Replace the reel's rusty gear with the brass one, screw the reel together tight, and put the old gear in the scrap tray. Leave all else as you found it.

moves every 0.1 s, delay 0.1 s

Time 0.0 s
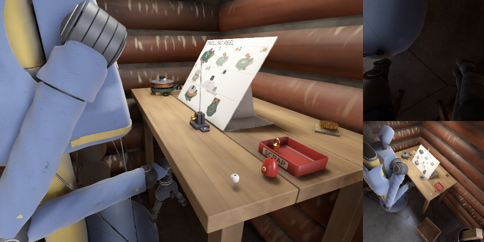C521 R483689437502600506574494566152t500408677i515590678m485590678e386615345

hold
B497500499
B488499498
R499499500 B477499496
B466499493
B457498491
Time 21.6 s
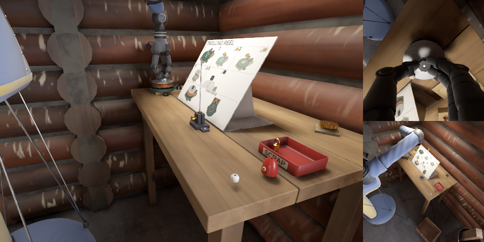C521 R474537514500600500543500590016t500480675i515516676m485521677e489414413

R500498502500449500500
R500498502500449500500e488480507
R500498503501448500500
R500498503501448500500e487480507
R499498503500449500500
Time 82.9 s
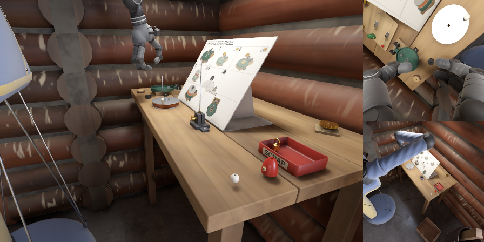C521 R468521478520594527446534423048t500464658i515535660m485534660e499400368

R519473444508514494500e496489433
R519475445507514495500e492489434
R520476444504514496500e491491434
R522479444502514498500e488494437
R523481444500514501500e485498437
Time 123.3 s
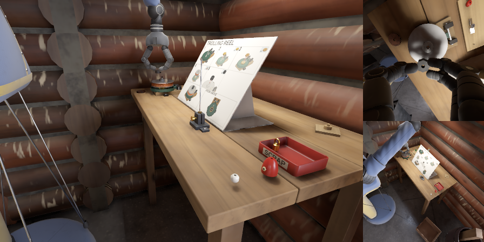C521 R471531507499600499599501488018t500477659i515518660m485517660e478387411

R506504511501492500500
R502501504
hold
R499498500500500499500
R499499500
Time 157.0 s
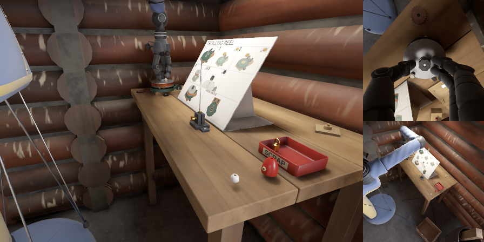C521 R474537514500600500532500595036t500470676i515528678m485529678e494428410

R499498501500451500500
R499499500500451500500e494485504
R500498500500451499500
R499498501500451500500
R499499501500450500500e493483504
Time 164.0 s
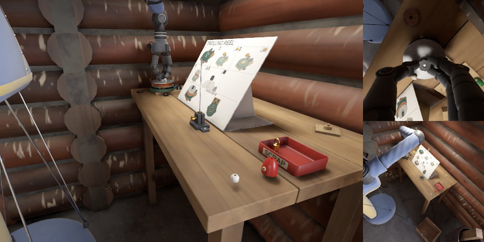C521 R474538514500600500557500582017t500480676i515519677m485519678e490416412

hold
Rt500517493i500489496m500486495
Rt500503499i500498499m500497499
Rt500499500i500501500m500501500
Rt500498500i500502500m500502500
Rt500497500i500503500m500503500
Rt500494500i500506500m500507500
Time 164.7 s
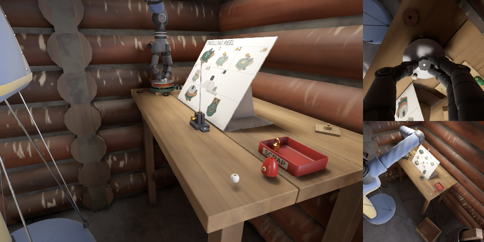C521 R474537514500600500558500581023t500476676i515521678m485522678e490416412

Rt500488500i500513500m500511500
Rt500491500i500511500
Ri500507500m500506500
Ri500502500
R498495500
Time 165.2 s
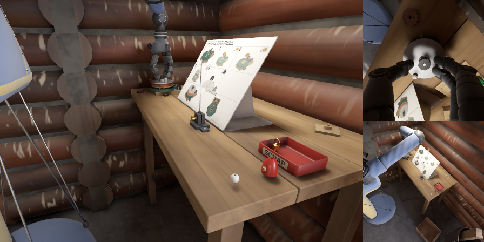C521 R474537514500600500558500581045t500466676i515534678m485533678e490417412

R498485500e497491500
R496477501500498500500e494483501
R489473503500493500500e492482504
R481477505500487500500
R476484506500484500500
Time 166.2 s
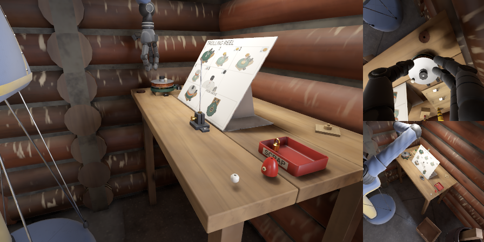C521 R456528518500600500518500598046t500466676i515534678m485533678e483406419

R479519505500482500500e493506515
R482522505500482500500e495509514
R484525504500482500500e496511513
R486526503501481500500e496512512
R487526502500481500500e497512511
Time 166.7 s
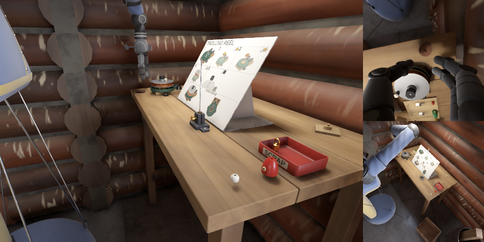C521 R447541521501600500483501599046t500466676i515534678m485533678e479410427

R489524502500483501500e497512511
R491521502500486500500
R493515501501490500500
R497506500501495500500
hold
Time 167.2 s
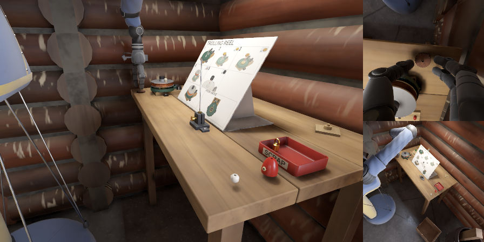C521 R443551521500600500462500592046t500466676i515534678m485533678e477414431

R499499500
hold
hold
R501503500
R502508500
R501509500
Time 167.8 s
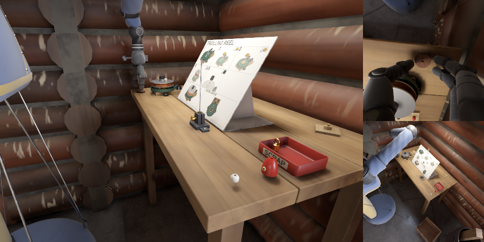C521 R444552521500600500461500592046t500466676i515534678m485533678e478415431

R500507500
R499503500
hold
hold
hold
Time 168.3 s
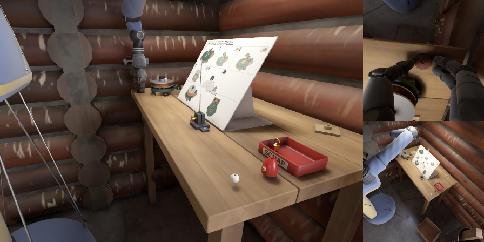C521 R444555522500600500461500592046t500466676i515534678m485533678e478417432

Rt500507500i500492500m500492500
Rt500511500i500489500m500488500
Rt500511500i500489500m500488500
Rt500511500i500489500m500489500
Rt500502499i500498499m500498499
Rt500505498i500495498m500496498
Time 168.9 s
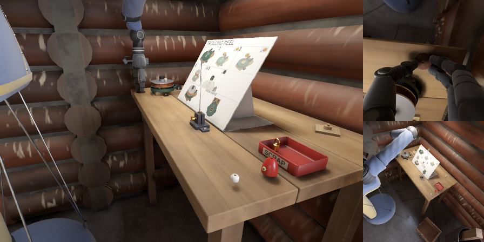C521 R444555522500600500461500592022t500477676i515523678m485521678e478417432

Rt500510496i500492497m500492497
Rm500492497
R499497499
R499492499
R500484499500499500500
R500476497501497499500e500483492
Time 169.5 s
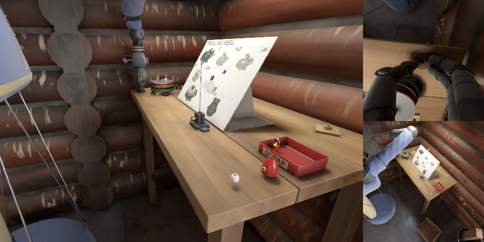C521 R444553521500600500461500592022t500477676i515522678m485521678e478416431

R501468492503492498500e502475484
R503462486505487497500e505468474
R505461479506484496500e508465465
R506463473506483496500e509466460
R508467468506483495500e510469456
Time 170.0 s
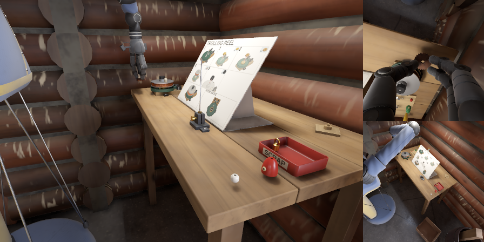C521 R446535514505599509443495582022t500477676i515522678m485521678e480401420

R509471464505484494500e510473454
R509476461504484494500e509476453
R510481460504484493500e509479453
R511484459504484492500e508482453
R512487458503484491500e507484453
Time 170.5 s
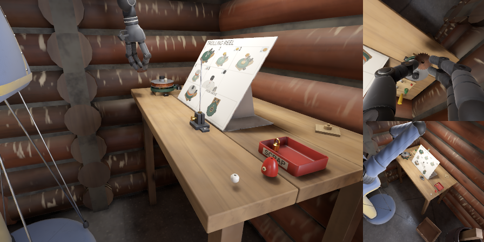C521 R453521492513597522418498558022t500477676i515522678m485521678e485383390

R512490458502484491500e505487454
R513491458501484490500e505489455
R513492458501485489500e504492456
R513493458500486489500e503493457
R513495458499486489500e502495458
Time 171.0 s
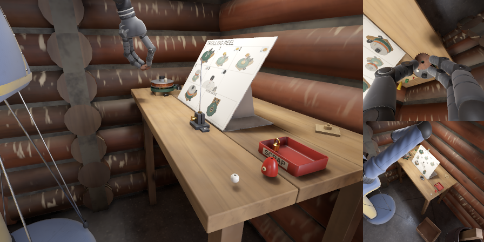C521 R460517471522593530407511534022t500477676i515522678m485521678e487378370

R514495458497485489500e502496458
R514497458494485490500e502498458
R516497458492486492500e500499457
R516497459490486494500e498499457
R515497459489486496500e497500457
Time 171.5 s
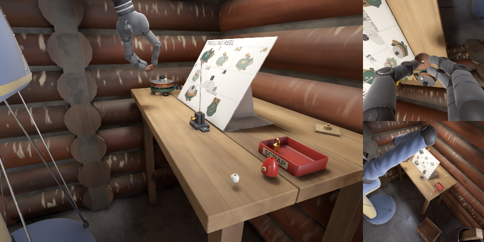C521 R469516448529591530405529506022t500477676i515522678m485521678e487376348

R516497459488486497500e497501457
R517497459488485498500e496503457
R518498459489485498500e497508455
R519499459490485497500e503523449
R519500458490484497500e503527449
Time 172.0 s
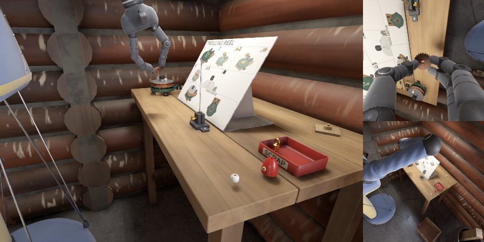C521 R479515425527594520409532472022t500477676i515522678m485521678e485376324

R520500458490484497500e498523451
R521500459491484495500e498530449
R521501460492484494500e496532450
R522502459492485494500e491524454
R523501460492485493500e487518458
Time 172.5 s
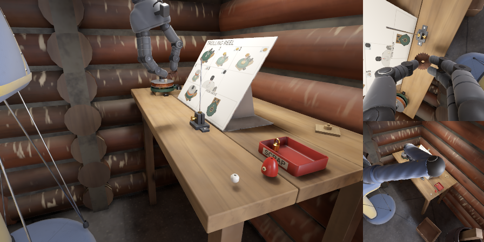C521 R491516402529595514425531442022t500477676i515522678m485521678e484391296

R523502462492485492500e487519460
R525503463491485492500e488522462
R527504465491485494500e487522463
R529506465490485497500e486521466
R531506467490485500500e487520470
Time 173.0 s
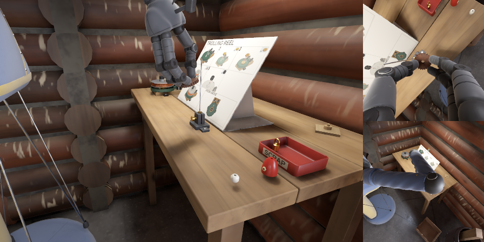C521 R505519381536593509449528418022t500477676i515522678m485521678e477401275

R532507470490485502500e490518475
R533508472491484504500e493516483
R534509474492484505500e495515486
R535510476493485506500e500524488
R536511478493484506500e505524494
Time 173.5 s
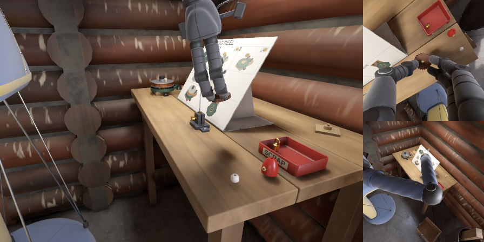C521 R526525363526597503477509403022t500477676i515522678m485521678e473412263

R537514480494484507500e507515501
R539514484495484506500e509506508
R529510488497487504500e508503509
R513503495e504502505
R501498499499499500500e501502500
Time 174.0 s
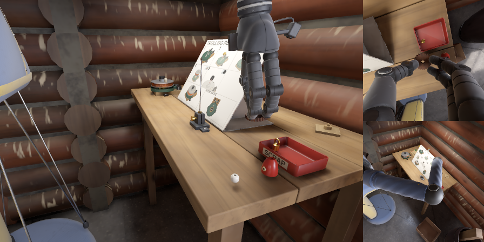C521 R542532355515599501501501400022t500477676i515522678m485521678e477416266

Re500503499
R498498501500500499500
R508503498500496501500
R525509493498490504500
R538514490498485507500
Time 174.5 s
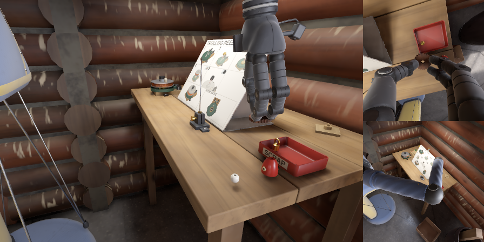C521 R544533354513599501505500400022t500477676i515522678m485521678e477416266

R543514489498483507500
R539511490499484506500e519513522
R531506492500487505500
R519504494500492503500
R508499498
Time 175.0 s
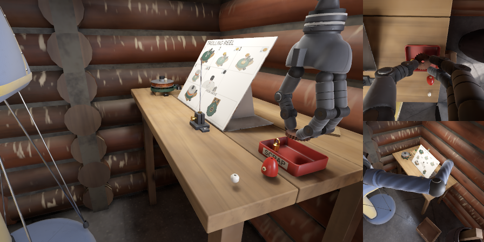C521 R565541349499600501533501406022t500477676i515522678m485521678e487420280

R500498500499499499500
hold
hold
hold
R499504502
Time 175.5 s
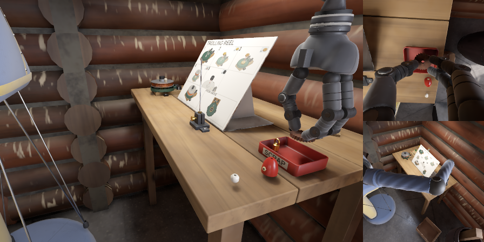C521 R566541349500600500534500406022t500477676i515522678m485521678e488419280

R499510504500499500500
R499514504500498500500
R499514504
R498516502
R499515501
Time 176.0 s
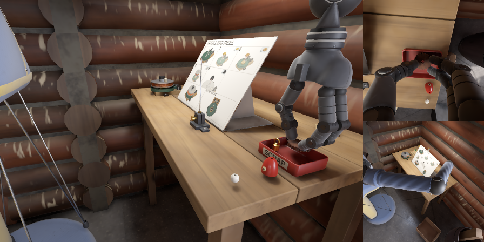C521 R566548350500600500535500406022t500477676i515522678m485521678e490422282

R499513500
R499509500e504513502
R499504500e503511501
hold
R498498501
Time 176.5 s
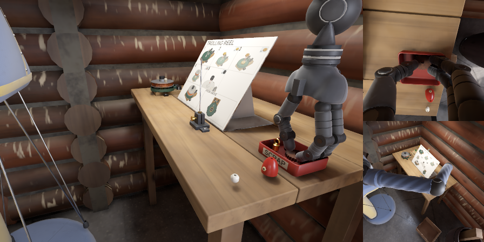C521 R566554350500600500535500406022t500477676i515522678m485521678e491427282

hold
hold
Rt500506497i500495498m500496498
Rt500499499i500501499m500502499
Rt500494500i500505500m500507500
Rt500494501i500506501m500507501
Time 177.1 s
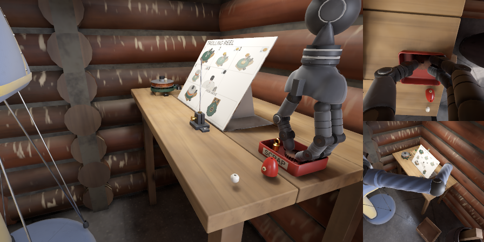C521 R566554350500600500535500406023t500477676i515522678m485521677e491427282

Rt500495501i500505501
R499497500
R499488500i500501500
R498479500
R498474501
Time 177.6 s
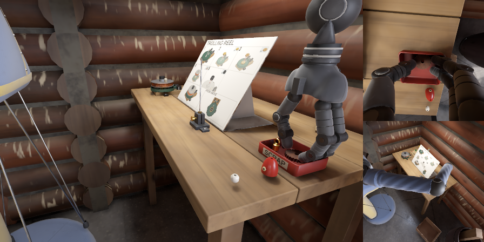C521 R566551350500600500535500406035t500471676i515528678m485528678e490425281

R498475501
R499484501
hold
hold
hold
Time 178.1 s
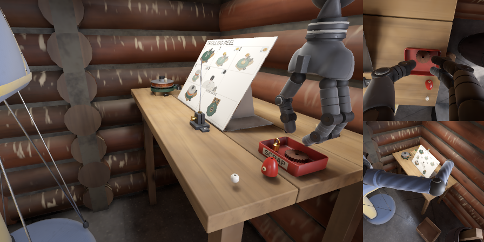C521 R566543350500600500535500406035t500471676i515528678m485528678e489423280

hold
hold
R498497501
R498497501
hold
hold
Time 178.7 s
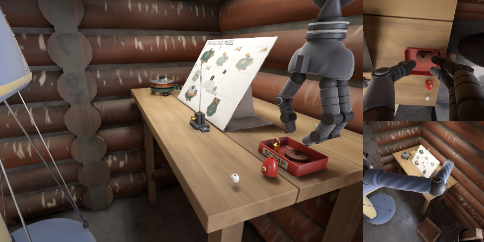C521 R566543350500600500535500406035t500471676i515528678m485528678e489423280

R497486500500500497500t500492500i500508500m500509500
R494476500500500493500t500483500i500517500m500517500
R491474500500500488500t500477500i500524500m500524500
R489479500500500484500t500475500i500525500m500525500
R489484501500500483500
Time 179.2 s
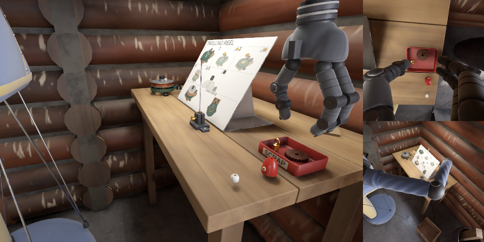C521 R563534350517599500535494406081t500447677i515551679m485551679e482421270

R490486501500500482500
R490487501500500482500e481518470
R489487501500500482500
R488488500500500482500
R489487500500500482500i500501500
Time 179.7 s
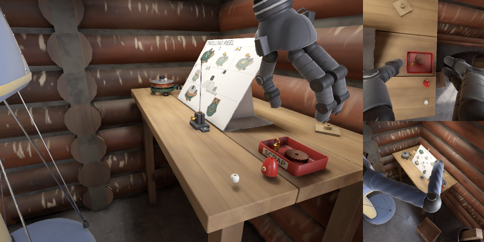C521 R560528350545589500532484406099t500438677i515560678m485560678e474426258

R489488501500500482500
R489489501500500482500
R490490501500500485500e486524481
R493492500501500488500e488523484
R496496500500500493500e492513490
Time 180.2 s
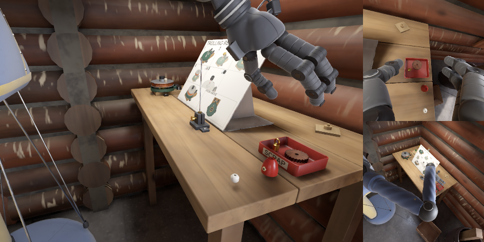C521 R555522350569572500525476406100t500438677i515560678m485560678e467433249

Re496503496
hold
hold
hold
hold
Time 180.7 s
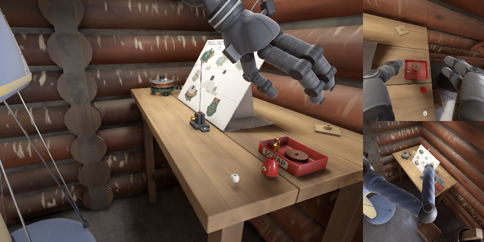C521 R555521350572569500525475406100t500438677i515560678m485560678e465435248

hold
hold
hold
hold
hold
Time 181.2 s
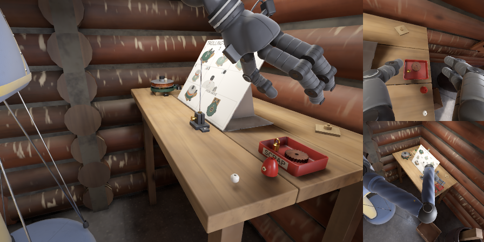C521 R555522350572569500525475406100t500438677i515560678m485560678e465435248

done
